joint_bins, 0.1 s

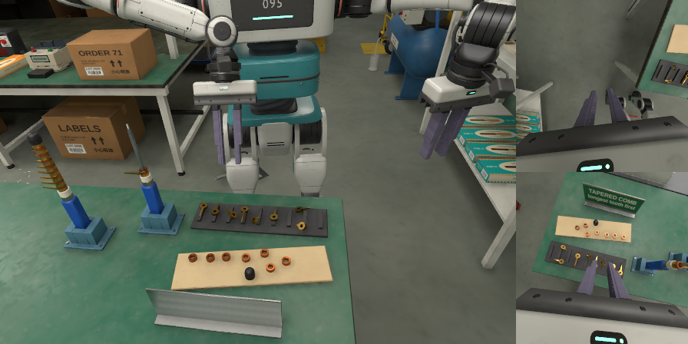R joints 115 32 -116 125 -104 70 98, 440 -115 173, 40 -2 -92, -4 -100 1, 25. L joints 95 58 -92 95 -83 96 -131, 457 324 177, -10 -2 -99, 21 -98 0, 26. Torso joints 364. Base. Camera 1028 -31 590, -79 -3 -62, 1 100 -6

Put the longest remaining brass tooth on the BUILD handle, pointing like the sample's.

123 110 127 116 128 127 142 50 128 128 128 128 128 128 128 52 128 128 128 128
